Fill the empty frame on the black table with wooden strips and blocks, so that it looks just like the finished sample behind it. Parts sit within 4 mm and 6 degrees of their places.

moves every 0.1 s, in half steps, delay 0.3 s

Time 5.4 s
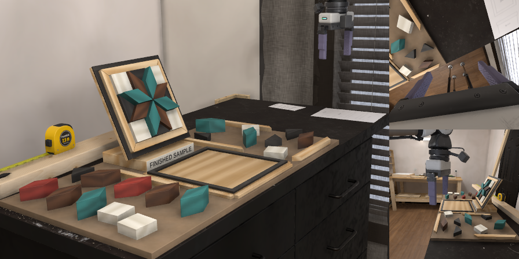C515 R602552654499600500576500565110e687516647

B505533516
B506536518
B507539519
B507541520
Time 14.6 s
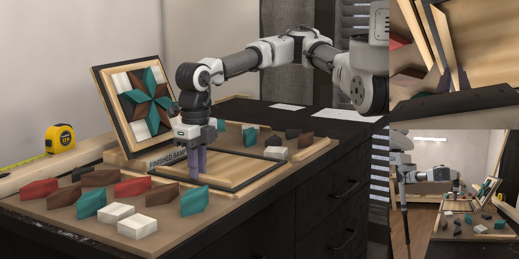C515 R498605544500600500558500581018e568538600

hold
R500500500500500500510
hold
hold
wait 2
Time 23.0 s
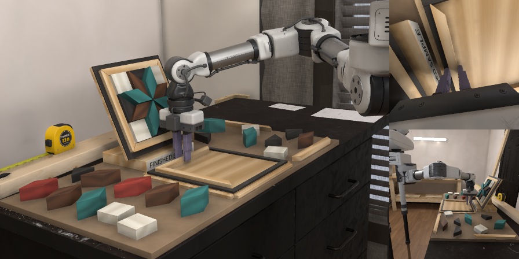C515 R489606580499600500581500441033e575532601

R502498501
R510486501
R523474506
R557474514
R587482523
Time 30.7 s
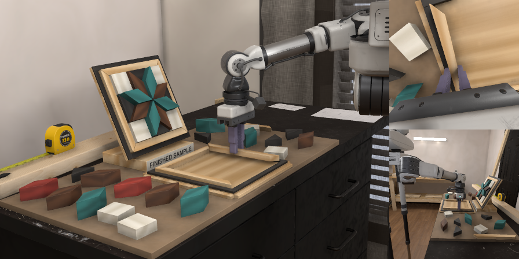C515 R524605589499600500441500419018e612528600

R500504500
hold
hold
hold
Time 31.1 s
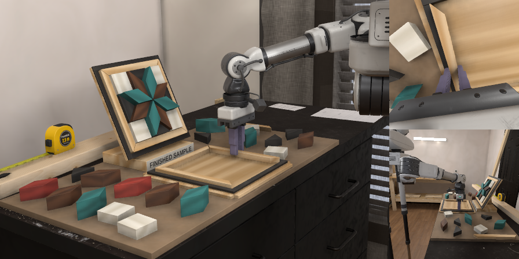C515 R524606590499600500441500419018e612529600

R500500500500500500515
hold
hold
hold
hold
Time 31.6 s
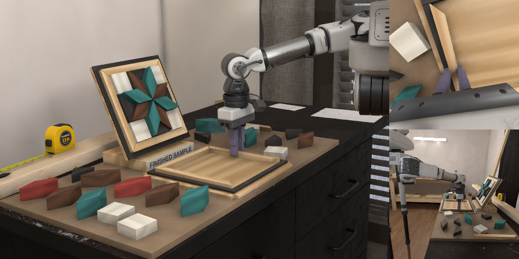C515 R525606590499600500441500419032e612529600

hold
R501490504
R502470513
R504460537
R505460570
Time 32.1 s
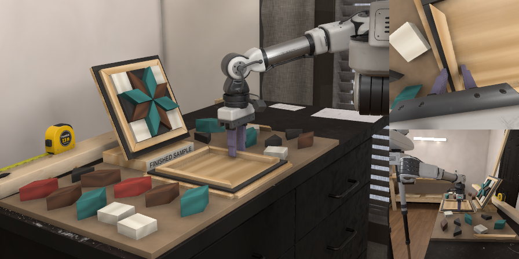C515 R524605590499600500441500419033e612529600

R507468594
R509478605
R508486607
R509492605
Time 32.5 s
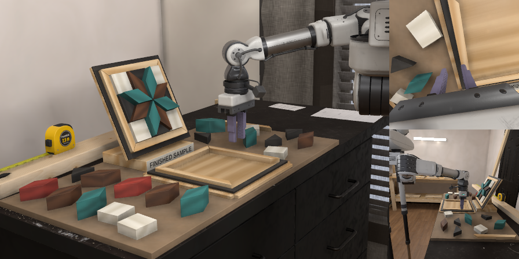C515 R526597604499600500441500419033e615526599

R509496605
R508498607
R508500607
R508500607501498498500
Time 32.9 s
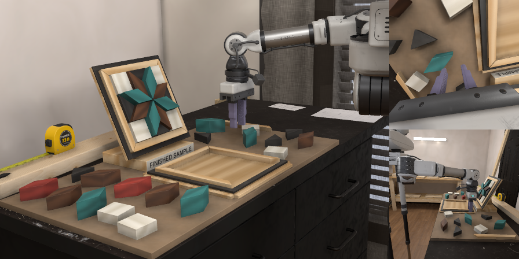C515 R528595627499600500441499419033e614529600

R508502607
R507504606503500499500
R506506608
R506506608
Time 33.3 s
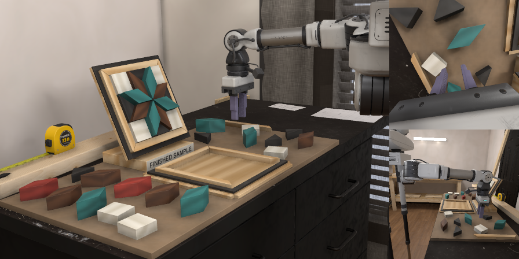C515 R530595650500600499442499419033e606533602

R506508596
R503510573
R503508546
hold
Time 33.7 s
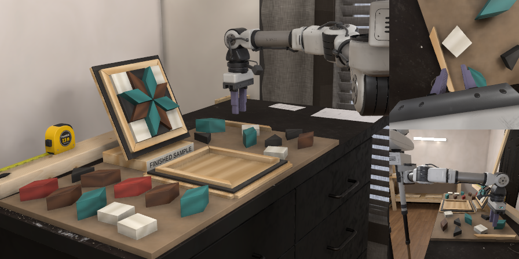C515 R532596672500600499441499419033e590539604

hold
hold
R500534500
R501564498
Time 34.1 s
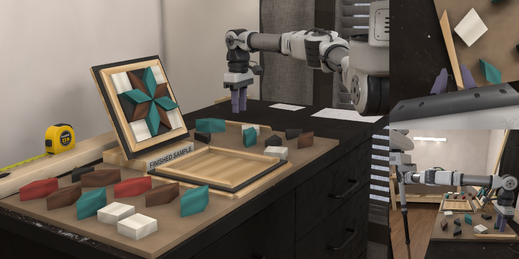C515 R533597678500600500441500419033e583541604

R501558496
R501530498
R500512500
R500504500
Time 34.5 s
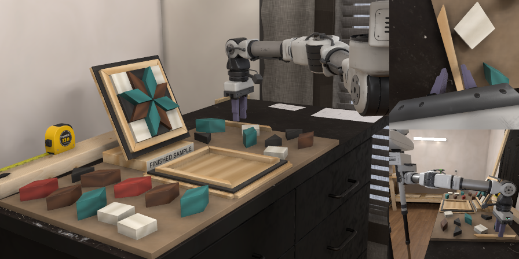C515 R533607678500600500441500419033e585545604

hold
hold
hold
hold
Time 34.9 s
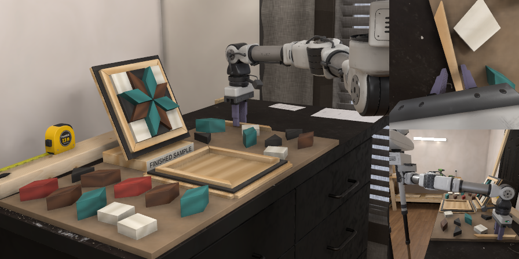C515 R533608677500600500441500419033e585546604

R500500500500500500480
hold
hold
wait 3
R503490497500496500500
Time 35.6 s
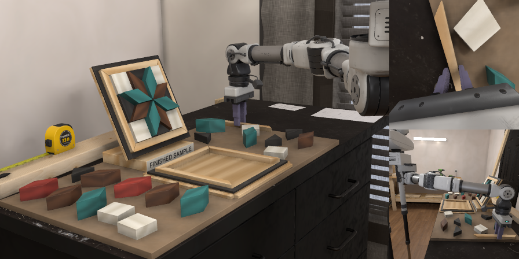C515 R533608677500600500441500419018e585546604

R507470492500490500492
R515450476500482500500
R524440451500472500500
R527440429498466499500
R523448413498464499500
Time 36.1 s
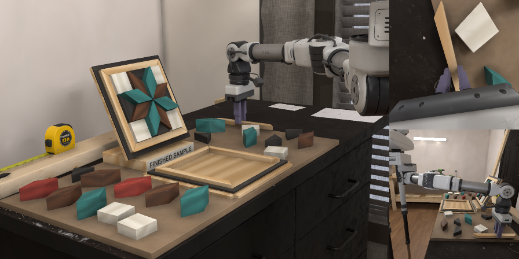C515 R534604676500600500446500416018e590542604

R514460401498464499500
R508472395496466501500
R505480391496468501500
R502486393498470499500
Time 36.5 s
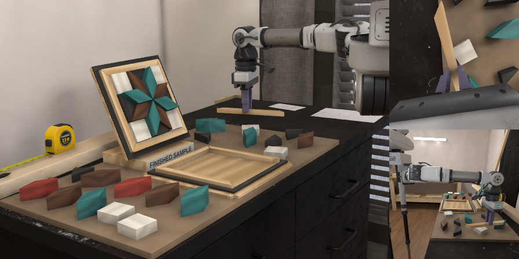C515 R539592660500600502468501405018e610532601

R501494390498472499500
R497498389497472501500
R495500390497472501500
R492504391498472499500
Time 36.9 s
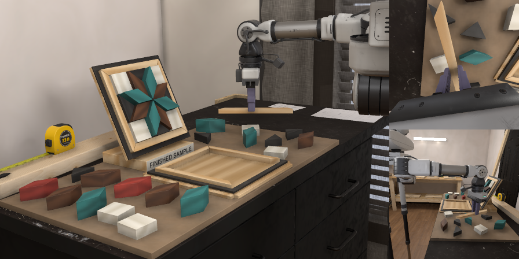C515 R540588637500600501492501400018e621528597

R492508391498474499500e512502496
R492510391498474499500
R490512390497474501500
R490514390497472501500
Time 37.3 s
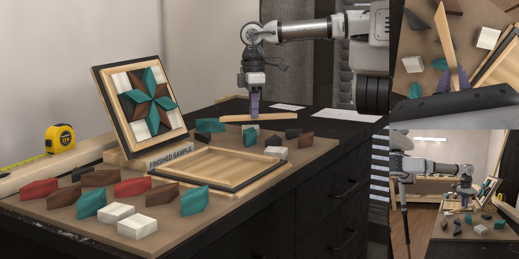C515 R538588613500600501513501401018e626526595

R490516392498472499500
R488516392498472499500
R487518393498470499500
R487520393500468500500
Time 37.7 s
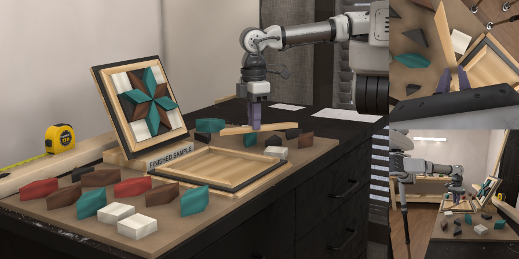C515 R536591590500600501532501405018e625526595

R488522398500466500500
R489522407498464499500
R490520420497462501500
R492516438497462501500
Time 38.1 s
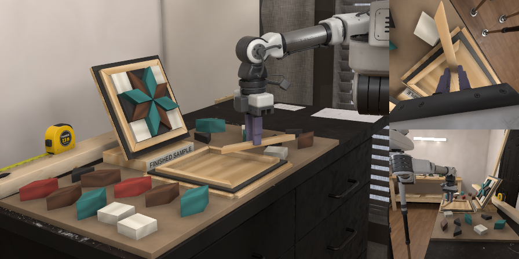C515 R534595567500600501553501415018e615526599

R496512458498466499500
R497508480500474500500
R498504493500484500500
hold
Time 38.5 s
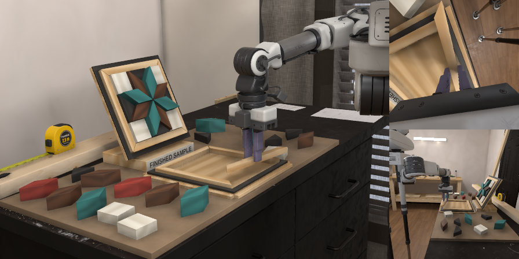C515 R532600551500600500575500434018e604528601

hold
R500514500
R500526500
R498516499
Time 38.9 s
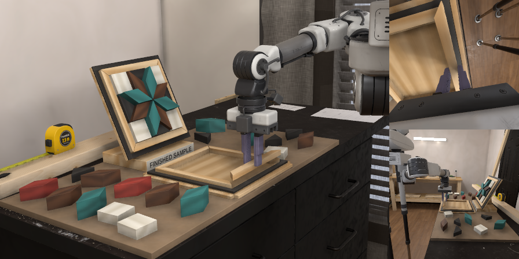C515 R531600549500600500581500441018e603528601

R497500501
R497500501501500503500
R497506503
R499510504500500500500
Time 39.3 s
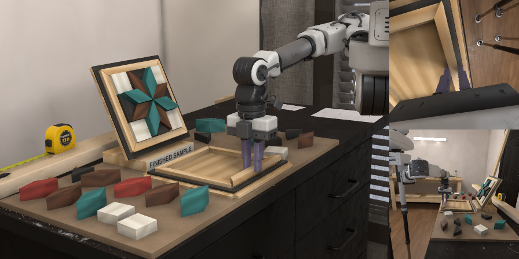C515 R531604549500600500581500441018e602530602

R499508502
R501506498
R503504497
R503504497
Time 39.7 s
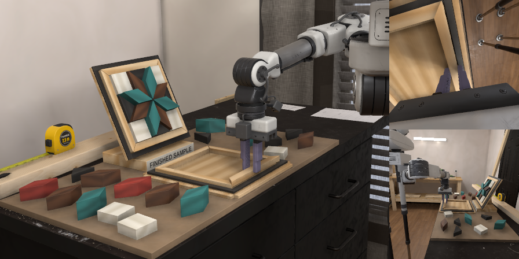C515 R530605550500600500581501441018e602531602

R500504500
R500504500
hold
hold
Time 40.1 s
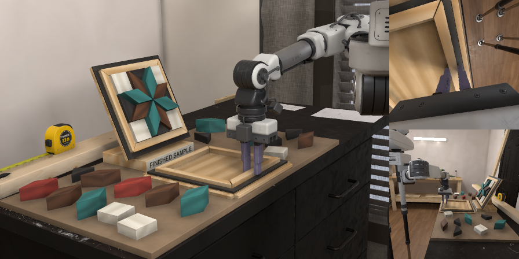C515 R531606549499600500581501441018e602531602

R500502500500500500540
R500502500500500500540
R500502500500500500540
R500502500500500500540
R500500500500500500536
hold
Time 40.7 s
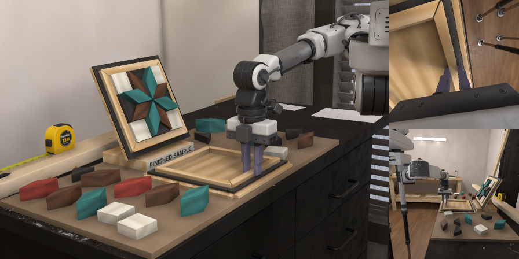C515 R531606549499600501581501441020e602531602

hold
hold
R494492494
R483480481
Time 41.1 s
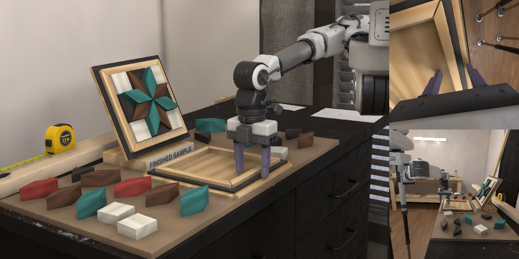C515 R531606549499600501581501441064e602531602

R467472463500502500500
R446472443500504500500
R432476429
R430480424500502500500
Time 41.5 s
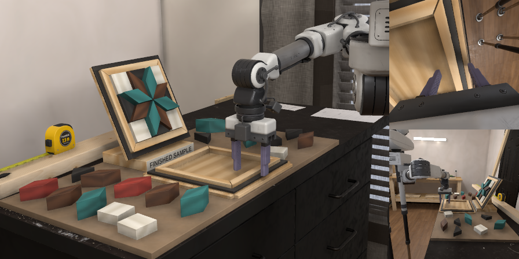C515 R528603546499600501581501441064e595529602

R430484422500502500500
R428488421
R428490421500502500500
R428492423
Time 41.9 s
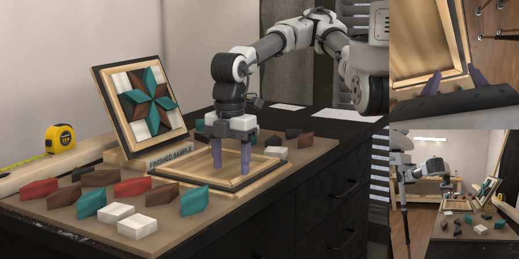C515 R514598531500600501579501439064e568525597

R430494424499502502500
R430494422
R428496421500502500500
R428498423500502500500
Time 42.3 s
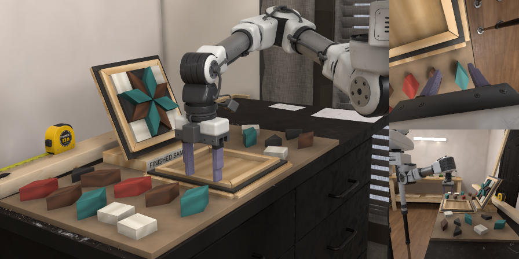C515 R498596514500600501579500438064e545524586

R428500423
R428502423499502502500
R438506431499504502500
R452512449
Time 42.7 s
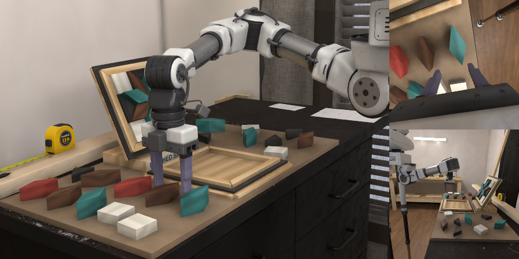C515 R483595497501600501578500437064e527525570

R470512470499502502500
hold
hold
R500500500
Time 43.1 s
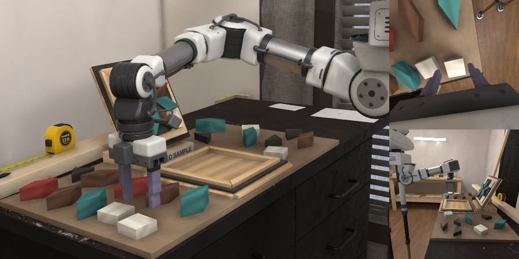C515 R470597484501600500576500436064e518528558

hold
R500512500
R503536499
R503544499
